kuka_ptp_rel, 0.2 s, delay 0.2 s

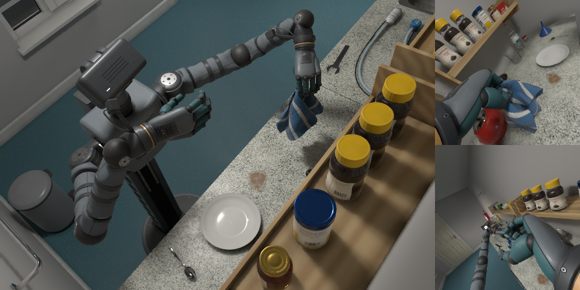R joints 106 31 -44 93 -66 59 -110, 343 55 1445, -40 86 -32, 86 47 20, 45, tips 15 17 124, 21 76 126, 4 77 125, -13 77 122, -27 79 109. L joints 84 68 -33 59 106 -104 -49, 439 399 1189, 15 -20 -97, -60 76 -25, 0, tips 20 -51 119, 16 -63 127, 5 -47 122, -13 -49 122, -28 -51 109. Torso joints 751. Camera 866 -317 2136, -45 36 -82, 76 64 -14

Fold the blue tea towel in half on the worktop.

R: PTP_REL {A1 -1.02, A2 1.53, A3 -4.34, A4 2.06, A5 -1.13, A6 1.31, A7 -3.96}
R: GRIP(44.9)
L: PTP_REL {A1 0.36, A2 -0.14, A3 -0.05, A4 -0.21, A5 -0.16, A6 -0.22, A7 0.04}
SET_torso({t1 -1.2})
